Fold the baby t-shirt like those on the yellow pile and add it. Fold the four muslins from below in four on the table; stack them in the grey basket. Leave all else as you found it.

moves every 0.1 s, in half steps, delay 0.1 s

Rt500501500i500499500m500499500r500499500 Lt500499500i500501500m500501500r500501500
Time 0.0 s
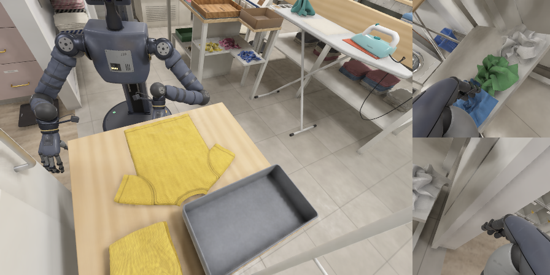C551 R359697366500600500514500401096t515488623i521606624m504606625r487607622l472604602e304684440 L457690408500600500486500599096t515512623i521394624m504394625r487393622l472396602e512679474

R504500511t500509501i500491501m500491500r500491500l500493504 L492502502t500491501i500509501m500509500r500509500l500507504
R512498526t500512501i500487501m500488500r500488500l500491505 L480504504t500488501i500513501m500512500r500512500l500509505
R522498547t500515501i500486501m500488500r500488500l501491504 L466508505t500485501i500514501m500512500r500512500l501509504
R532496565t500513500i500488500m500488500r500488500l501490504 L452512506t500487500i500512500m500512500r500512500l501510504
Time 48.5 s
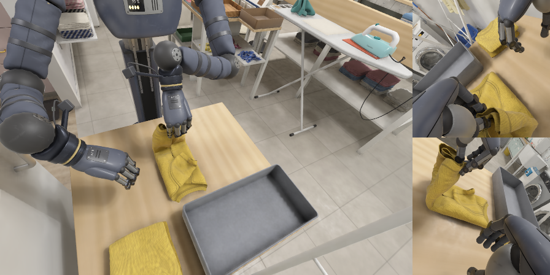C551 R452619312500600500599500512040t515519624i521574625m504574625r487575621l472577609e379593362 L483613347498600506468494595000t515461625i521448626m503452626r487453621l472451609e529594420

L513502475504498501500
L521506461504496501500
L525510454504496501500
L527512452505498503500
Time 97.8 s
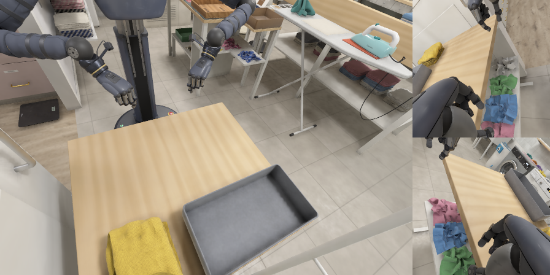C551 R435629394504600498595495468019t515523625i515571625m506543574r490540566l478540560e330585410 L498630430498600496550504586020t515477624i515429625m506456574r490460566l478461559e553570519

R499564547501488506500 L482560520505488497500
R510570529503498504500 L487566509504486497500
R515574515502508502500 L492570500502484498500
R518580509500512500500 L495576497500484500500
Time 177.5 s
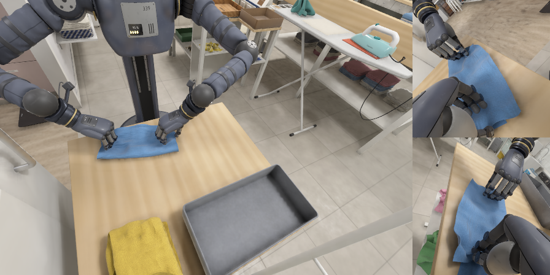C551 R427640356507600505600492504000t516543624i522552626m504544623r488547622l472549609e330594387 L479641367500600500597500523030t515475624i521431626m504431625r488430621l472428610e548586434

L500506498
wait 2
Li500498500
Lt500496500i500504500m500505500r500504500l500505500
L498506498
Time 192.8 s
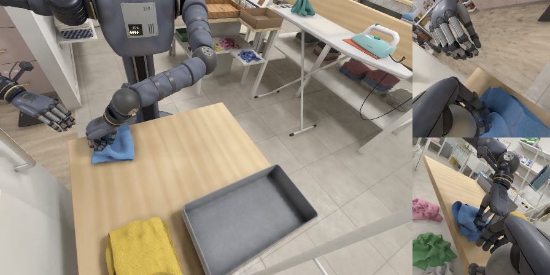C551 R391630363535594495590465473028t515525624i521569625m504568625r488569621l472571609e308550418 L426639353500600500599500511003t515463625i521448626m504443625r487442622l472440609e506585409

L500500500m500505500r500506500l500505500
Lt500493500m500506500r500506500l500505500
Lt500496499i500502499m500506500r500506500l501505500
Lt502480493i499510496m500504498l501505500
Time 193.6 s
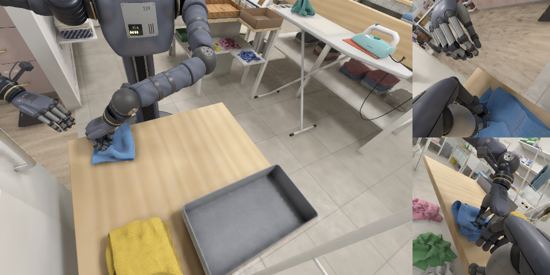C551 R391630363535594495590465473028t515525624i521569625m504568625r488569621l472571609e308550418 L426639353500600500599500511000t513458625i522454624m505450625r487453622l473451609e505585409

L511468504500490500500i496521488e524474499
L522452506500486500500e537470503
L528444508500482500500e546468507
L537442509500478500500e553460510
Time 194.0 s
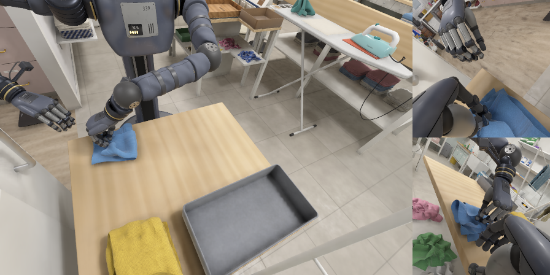C551 R391630363535594495590465473028t515525624i521569625m504568625r488569621l472571609e308550418 L428632354500600500598500517000t513457624i522453624m508449626r487453622l473452609e510580409

L539446512500478500500
L546448513500478500500
L546454513500478500500
L537466513502482500500
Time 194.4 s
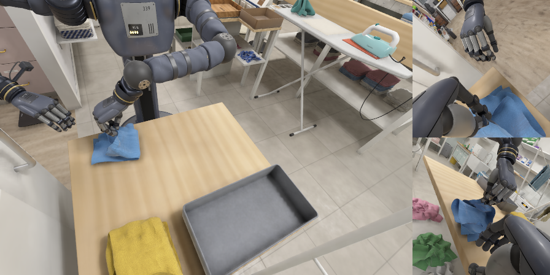C551 R391630363535594495590465473028t515525624i521569625m504568625r488569621l472571609e308550418 L436620357500600499594500533000t513457624i522453625m508449626r487453622l473452609e522572412

L526480509502490500500
L513492503
L504496499500498500500
L500498500
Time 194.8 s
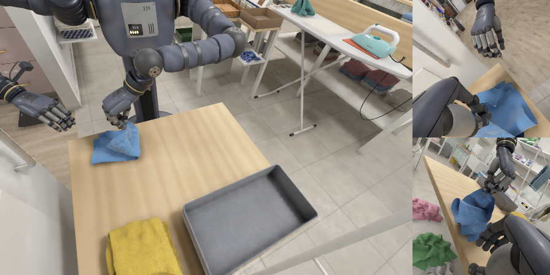C551 R391629363535594495590465473028t515525624i521569625m504568625r488569621l472571609e308550418 L443616359500600500591500541000t513457624i522453625m508449626r487453622l473452609e528569415

hold
hold
L502500500
R504498497502500502500 L513492501500494500500
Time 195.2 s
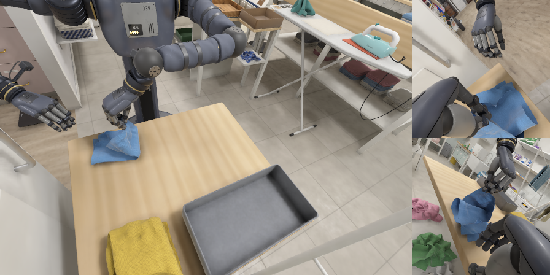C551 R391629363535594495590465473028t515525624i521569625m504568625r488569621l472571609e308550418 L443615359500600500591500542000t513457624i522453625m508449626r487453622l473452609e528569415

R509494494505500503500 L529480502502488502500
R518492490507500505500 L547468502502482502500
R524488489509502506500 L560460504502476502500e546470527
R528488488509502506500 L564456505505474503500e550468533
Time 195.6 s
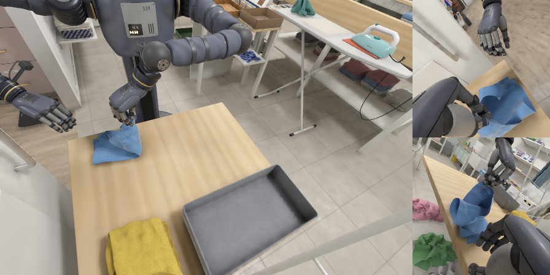C551 R393628362532595499591469472028t515525624i521569625m504568625r488569621l472571609e309549416 L450610359499600501586500551000t513457624i522453625m508449626r487453622l473452609e533567417

R530488488509502506500e508506470 L564454505505474503500e546470535
R532488485509502506500e508510470 L564452505504474501500
R534488487509502504500 L564454505504474501500
R538488486511502504500 L564452503503474504500
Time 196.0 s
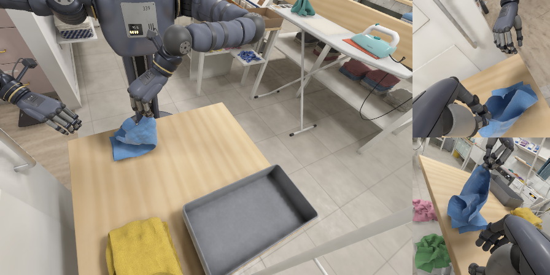C551 R400626359528596505592475469028t515525624i521569625m504568625r488569621l472571609e311550409 L464601360497600503575500566000t513457624i522453625m508449626r487453622l473452609e543560425

R540488488511500506500 L564452503505474503500
R542490487513502505500 L562452504505474505500
R544490487513506505500 L562452502505472505500
R548490486515506505500 L562452502505472505500e526474536
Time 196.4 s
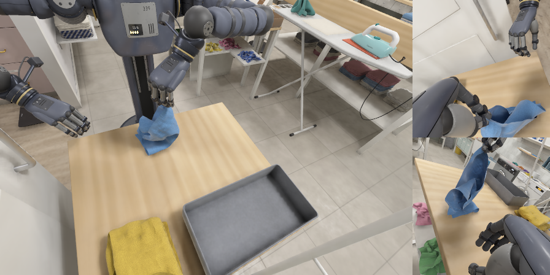C551 R408624357524596514592482466028t515525624i521569625m504568625r488569621l472571609e313556402 L477590361492600505560501580000t513457624i522453625m508449626r487453622l473452609e550555433

R552488485515506505500 L562450502507472507500e521472532
R556488484513506503500 L564450501507472507500e519476531
R558490486513506503500 L564450501505472505500e519476535
R563490487515506505500 L562450502505472505500
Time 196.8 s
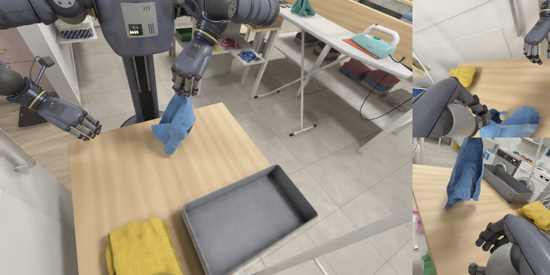C551 R420621354522595523591489460028t515525624i521569625m504568625r488569621l472571609e318569393 L490580362486599507542499591000t513457624i522453625m508449626r487453622l473452609e555550440

R563490489515506505500 L558450502505474505500
R551492491511504504500 L545460501505478505500
R536494495507502503500 L533472499503484504500
R518496496 L516486501502492502500
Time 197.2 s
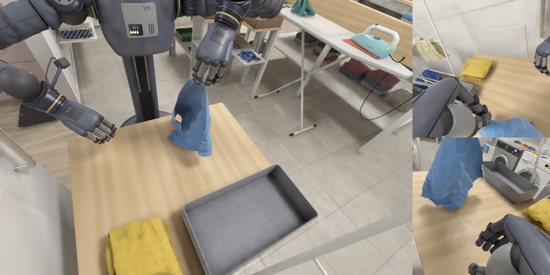C551 R431620352519593531590496456028t515525624i521569625m504568625r488569621l472571609e328582383 L501570362481598508526497597000t513457624i522453625m508449626r487453622l473452609e558546446

hold
hold
hold
hold
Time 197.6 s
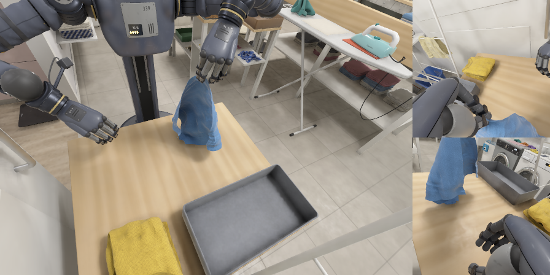C551 R433619352519593532590496456028t515525624i521569625m504568625r488569621l472571609e330583381 L502569362481598508524497597000t513457624i522453625m508449626r487453622l473452609e558545447

hold
hold
hold
hold
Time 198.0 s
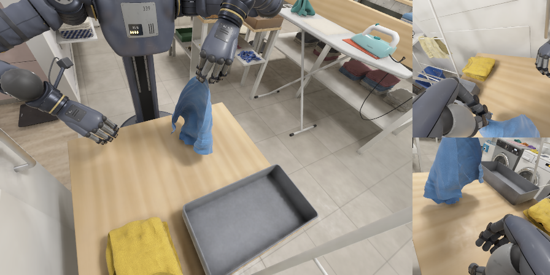C551 R433619352519593532590496456028t515525624i521569625m504568625r488569621l472571609e330583381 L502569362481598508524497597000t513457624i522453625m508449626r487453622l473452609e558545447

hold
hold
hold
hold
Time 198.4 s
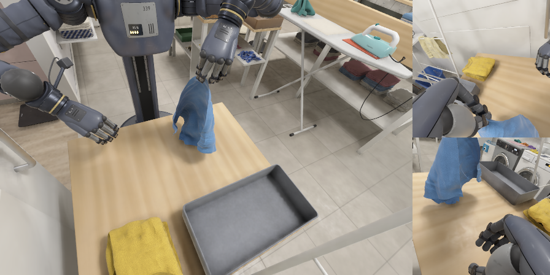C551 R433619352519593532590496456028t515525624i521569625m504568625r488569621l472571609e330583381 L502569362481598508524497597000t513457624i522453625m508449626r487453622l473452609e558545447

hold
hold
hold
hold
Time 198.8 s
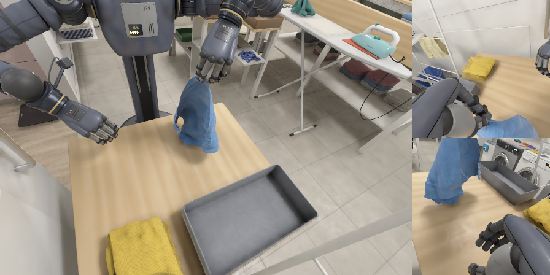C551 R433619352519593532590496456028t515525624i521569625m504568625r488569621l472571609e330583381 L502569362481598508524497597000t513457624i522453625m508449626r487453622l473452609e558545447

hold
hold
hold
hold
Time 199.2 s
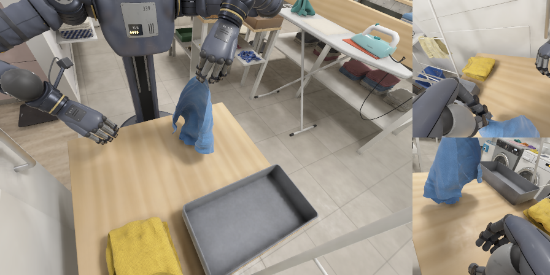C551 R433619352519593532590496456028t515525624i521569625m504568625r488569621l472571609e330583381 L502569362481598508524497597000t513457624i522453625m508449626r487453622l473452609e558545447

hold
hold
hold
hold
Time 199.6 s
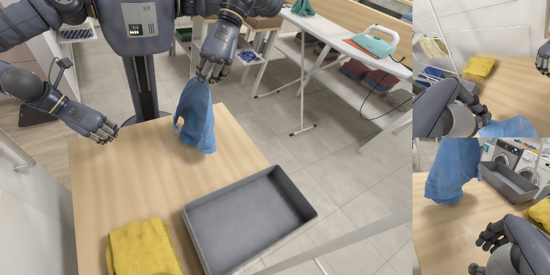C551 R433619352519593532590496456028t515525624i521569625m504568625r488569621l472571609e330583381 L502569362481598508524497597000t513457624i522453625m508449626r487453622l473452609e558545447

hold
hold
R515498493502500502500t500498500i500502500m500502500r500502500l500502500
R533496483503498504500t500493500i500507500m500507500r500507500l500507500
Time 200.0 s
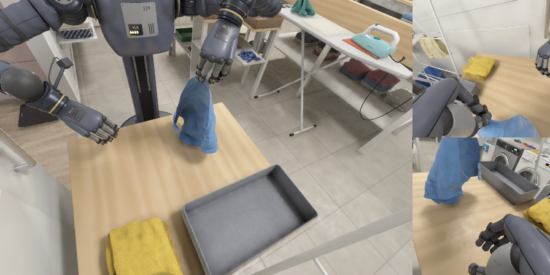C551 R433619352519593532590497456028t515525624i521569625m504568625r488569621l472571609e330583381 L502569362481598508524497597000t513457624i522453625m508449626r487453622l473452609e558545447

R554494473503494505500
R569494467505492505500
R574494473506492507500
R571494479504494507500
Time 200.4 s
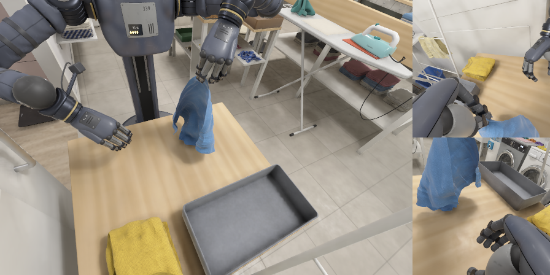C551 R445618346514592536592501460042t515519624i521575625m504575625r488576622l472578609e343589373 L502569362481598508524497597000t513457624i522453625m508449626r487453622l473452609e558545447

R569494486504494507500
R568496492504492507500
R566498501504492507500
R563500507504494507500
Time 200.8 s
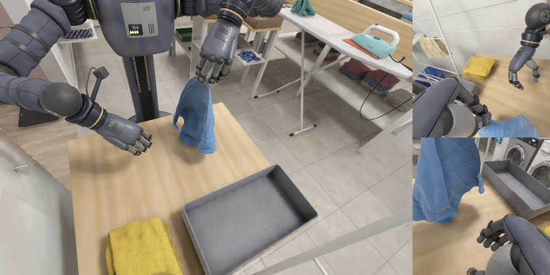C551 R460617344507591540594508466042t515518624i521576625m504575625r488576621l472578609e361591364 L502569362481598508524497597000t513457624i522453625m508449626r487453622l473452609e558545447

R560502516503496505500
R558504525503496504500
R557512529
R554518534
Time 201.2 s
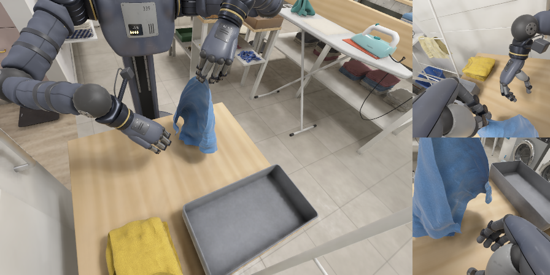C551 R472618348502591542594513469042t515518624i521576625m504575625r488576621l472578609e375592361 L502569362481598508524497597000t513457624i522453625m508449626r487453622l473452609e558545447

R547522541e527510501
R538520545
R525516542
R513512532
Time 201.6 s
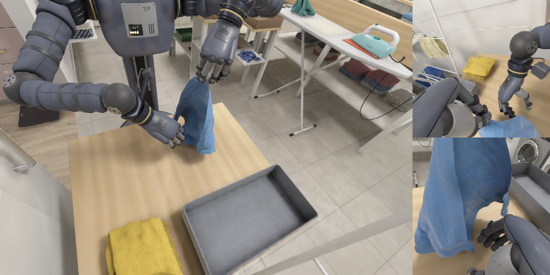C551 R482622356502591542594513469042t515518624i521576625m504575625r488576621l472578609e382594361 L502569362481598508524497597000t513457624i522453625m508449626r487453622l473452609e558545447

R504506520
hold
hold
hold
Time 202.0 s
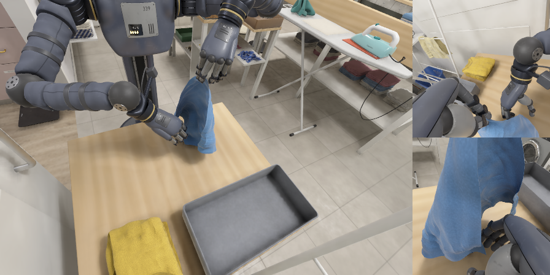C551 R483624360502591542594512469042t515518624i521576625m504575625r488576621l472578609e382595361 L502569362481598508524497597000t513457624i522453625m508449626r487453622l473452609e558545447

hold
hold
hold
hold
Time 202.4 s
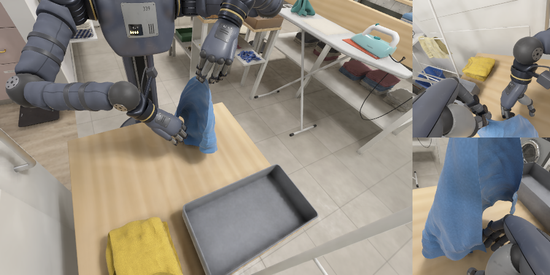C551 R483623360502591542594512469042t515518624i521576625m504575625r488576621l472578609e382595361 L502569362481598508524497597000t513457624i522453625m508449626r487453622l473452609e558545447

R502502500t500504500i500496500m500497500r500496500l500495500
R506506499t500505500i500495500m500496500r500495500
R508508500t500505500i500495500r500495500l500495500
R508506500t500504500i500495500m500496500r500495500l501495500
R508506498t500503500i500495500m500496500r500495500l501495500
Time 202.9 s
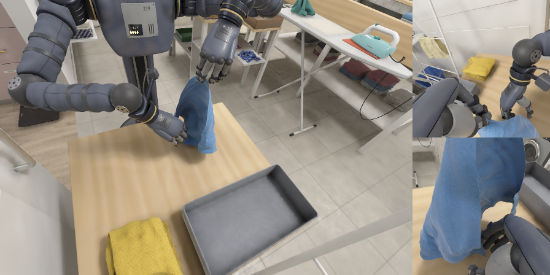C551 R484625360502591542594512469033t515523624i521570625m504571625r488571621l472572609e383596361 L502569362481598508524497597000t513457624i522453625m508449626r487453622l473452609e558545447

R508506498t500503500i500495500m500496500r500495500l500495500
R504504499t500504500i500495500m500496500r500495500l500495500
Rt500504500i500495500m500496500r500495500l500495500
Rt500504500i500495500m500496501r500495500l500495500
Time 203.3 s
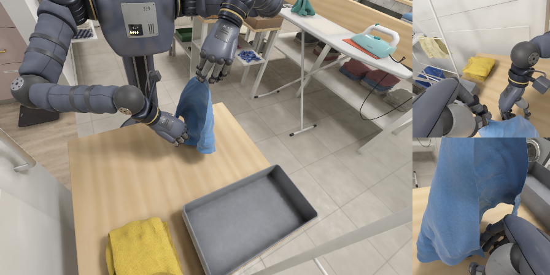C551 R485626359502591542594513469023t515527624i521564625m504566625r488564622l472566609e385596361 L502569362481598508524497597000t513457624i522453625m508449626r487453622l473452609e558545447

Rt500504500i500495500m500496501r500495500l500495500
Rt500504500i500495500m500495500r500495500l500495500
Rt500504500i501495500m500494500r500495500l500495500
Rt500504500i501494500m500494500r500495500l500495500
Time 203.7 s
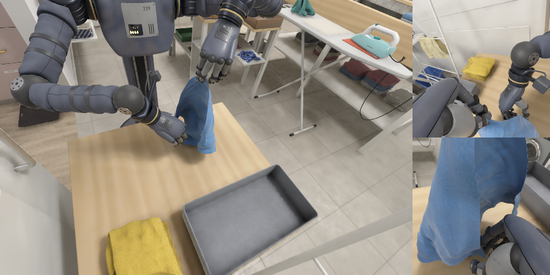C551 R485626359502591542594512469012t515532624i521558626m504561625r488558622l472559609e385596361 L502569362481598508524497597000t513457624i522453625m508449626r487453622l473452609e558545447

Rt499504500i500494500m500495500r500495500l500495500
R500500500t499504500i500495500m500494500r500496500l500496500
Rt500505500m500494499r500497500
Rt500505500i500495498m500494499r500495500l500495500
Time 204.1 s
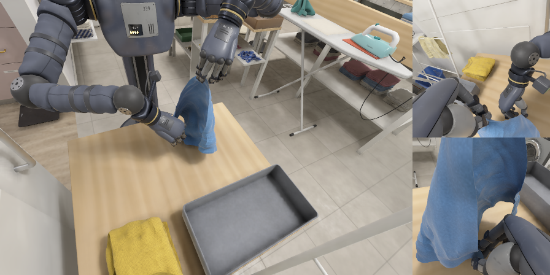C551 R485626359502591542594512469001t515537624i521552626m504553626r488552622l472554609e385596361 L502569362481598508524497597000t513457624i522453625m508449626r487453622l473452609e558545447

Rt500506500m500494500r500495500
Rt500505500i499497499m500497500l501497500
Rt502519493i498490496m501495497
Rt504535483i497480491m501491494
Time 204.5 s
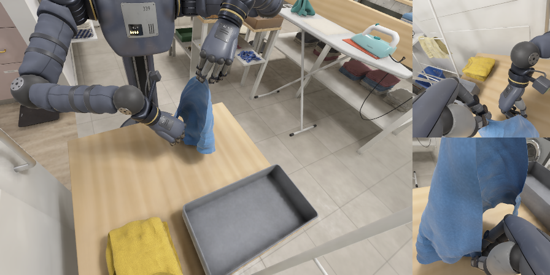C551 R485626359502591542594512469000t515537626i521551626m504550627r488547622l472549609e385596361 L502569362481598508524497597000t513457624i522453625m508449626r487453622l473452609e558545447

Rt506545474i497474487m501487492
hold
hold
hold
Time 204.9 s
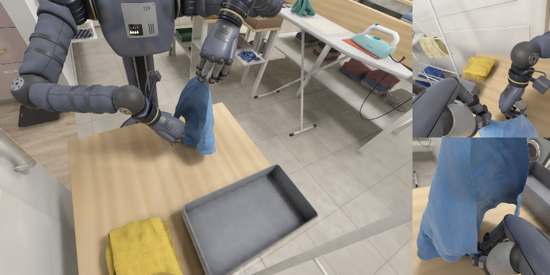C551 R485626359502591542594512469000t514538625i521548625m505553627r488547622l473549609e385596361 L502569362481598508524497597000t513457624i522453625m508449626r487453622l473452609e558545447

hold
hold
hold
hold
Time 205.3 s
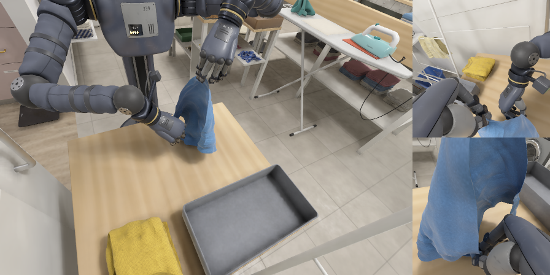C551 R485626359502591542594512469000t514538625i521548625m505553627r488547622l473549609e385596361 L502569362481598508524497597000t513457624i522453625m508449626r487453622l473452609e558545447

hold
hold
hold
hold
R485492497500502498500 L501500506500498500500
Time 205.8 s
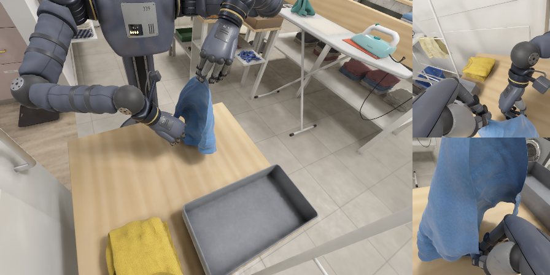C551 R485626359502591542594512469000t514538625i521548625m505553627r488547622l473549609e385596361 L502569362481598508524497597000t513457624i522453625m508449626r487453622l473452609e558545447

R470480494498506498500 L503500514500494502500
R453466491498510498500 L505500524500492502500
R443456491498514498500 L506500531501490504500
R443450491498514498500 L507500533501488504500
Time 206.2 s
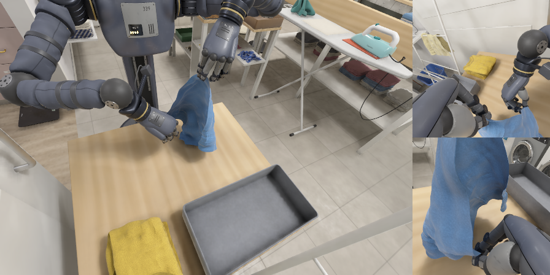C551 R478621358505591541593511464000t514538625i521548625m505553627r488547622l473549609e378595361 L503569365479598507520497598000t513457624i522453625m508449626r487453622l473452609e560546449

R447446492496514499500 L509502533501488504500
R450440496496514499500 L508502531501488504500
R453438498498512498500 L508502531501490504500
R457434501498512498500 L508500531501490504500
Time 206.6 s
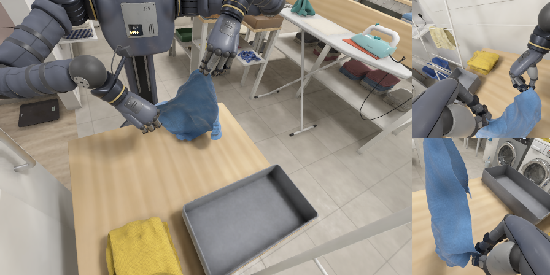C551 R467609356511592537588508454000t514538625i521548625m505553627r488547622l473549609e366590362 L505570372475597506511497599000t513457624i522453625m508449626r487453622l473452609e563546456

R462432504498514498500 L508502531501490504500e511496532
R471428508496512499500 L508502531500488502500
R480428512496512501500 L506500529500488502500
R489428515498512500500e496458491 L508502529501490504500
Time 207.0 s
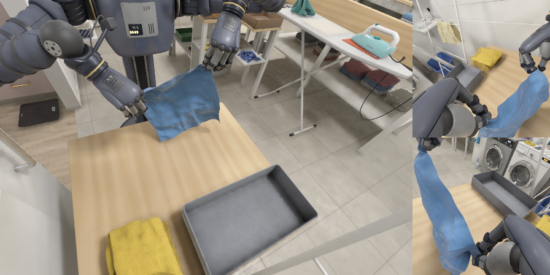C551 R460594357515593533584506446000t514539625i521548625m505553627r488547622l473549609e360583362 L506570379473596503503497600000t513457624i522453625m508449626r487453622l473452609e566546463

R493426514498512498500e504458491 L508502529501490504500
R493424516496512499500e508462490 L508502527501490504500
R493426518496512499500e512462489 L505502525501492504500
R495442513498508500500 L504502522500494502500
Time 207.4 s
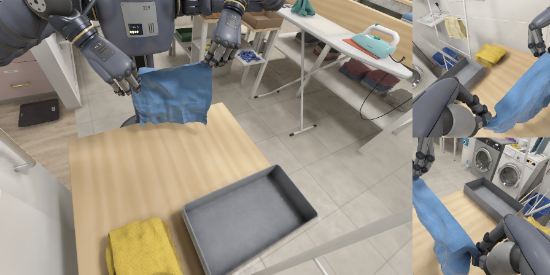C551 R458580360519594530579504439000t514539625i522548625m505553627r488547622l473549609e360575360 L508570384470595502497497600000t513457624i522453625m508449626r487453622l473452609e568547470

R498458509500506500500 L503498516500494502500
R498480502
R500494500
hold
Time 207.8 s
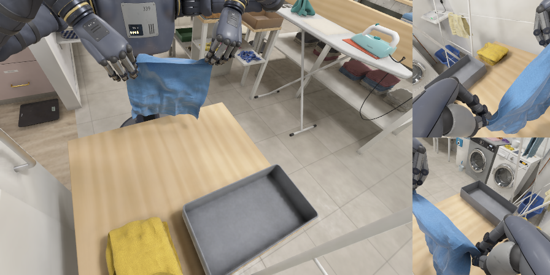C551 R457570362520594528576503435000t514539625i522548625m505553627r488547622l473549609e362570359 L508570387469595501493497600000t513457624i522453625m508449626r487453622l473452609e568548474

hold
hold
hold
hold
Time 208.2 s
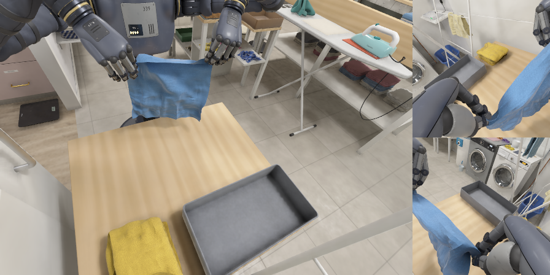C551 R458570362520594528576503435000t514539625i522548625m505553627r488547622l473549609e362570359 L508570387469595501493497600000t513457624i522453625m508449626r487453622l473452609e568548473

L500500500
hold
hold
hold
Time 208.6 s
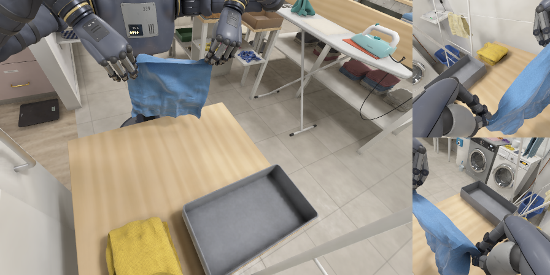C551 R458570362520594528576503435000t514539625i522548625m505553627r488547622l473549609e362570359 L508570387469595501493497600000t513457624i522453625m508449626r487453622l473452609e568548473

hold
hold
hold
hold
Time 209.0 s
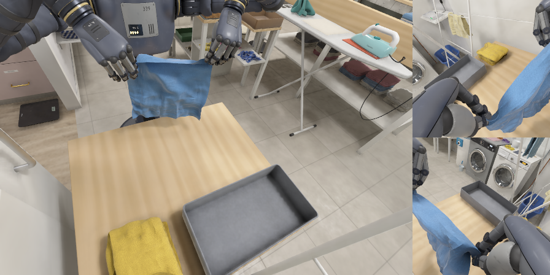C551 R458571362520594528576503435000t514539625i522549625m505553627r488547622l473549609e362570359 L508570387469595501493497600000t513457624i522453625m508449626r487453622l473452609e568548473

hold
hold
hold
hold
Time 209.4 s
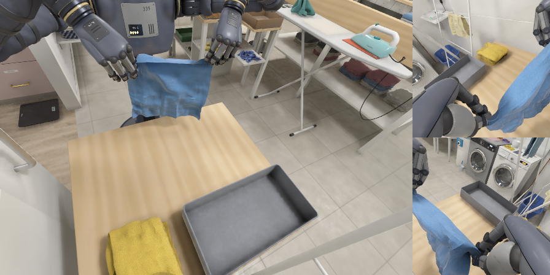C551 R458570362520594528576503435000t514539625i522549625m505553627r488547622l473549609e362570359 L508570387469595501493497600000t513457624i522453625m508449626r487453622l473452609e568548473

hold
hold
hold
hold
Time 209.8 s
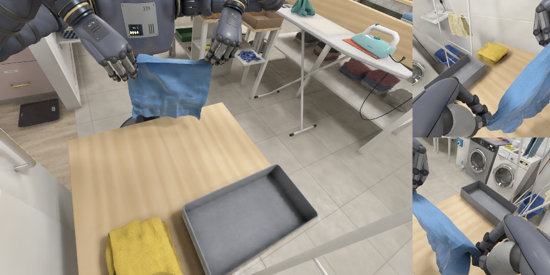C551 R458570362520594528576503435000t514539625i522549625m505553627r488547622l473549609e362570359 L508570387469595501493497600000t513457624i522453625m508449626r487453622l473452609e568548473

hold
hold
hold
hold
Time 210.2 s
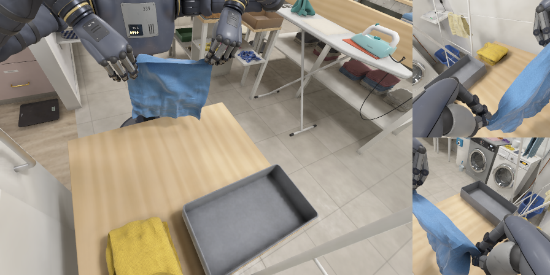C551 R458570362520594528576503435000t514539625i522549625m505553627r488547622l473549609e362570359 L508570387469595501493497600000t513457624i522453625m508449626r487453622l473452609e568548473

hold
hold
hold
R495514503500504500500 L501516506500496500500
R489532504500508500500 L502532510498492502500
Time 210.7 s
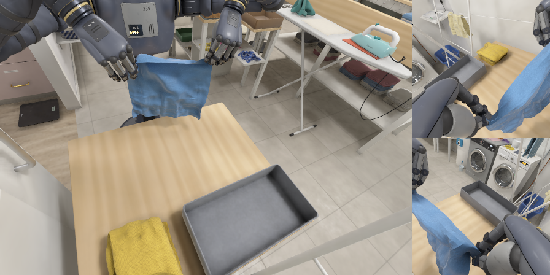C551 R458571362520594528576503435000t514539625i522549625m505553627r488547622l473549609e362570359 L508571387469595501493497600000t513457624i522453625m508449626r487453622l473452609e568548473

R490546500500508500500 L504546507499492504500
R496552493500508502500 L505552497501492506500
R510550471 L515552474505494503500
R521546453503502504500 L525546454504498501500
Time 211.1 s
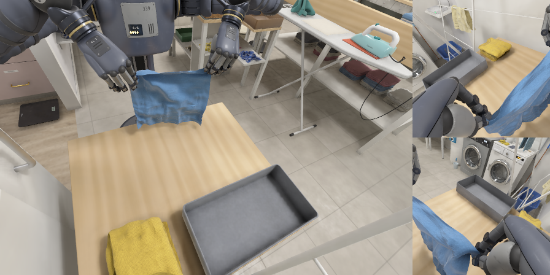C551 R456580361521594527572504430000t514539625i522549625m505553627r488547622l473549609e358574361 L509581388466594499487496599000t513457624i522453625m508449626r487453622l473452609e570552476

R527542443505498503500 L529542443504502501500e495510466
R527540443505498503500 L527540443506502501500e495508464
R526538448503498504500 L526538446506502501500e492510459
R526538450503498504500 L524538448506502501500e492514463
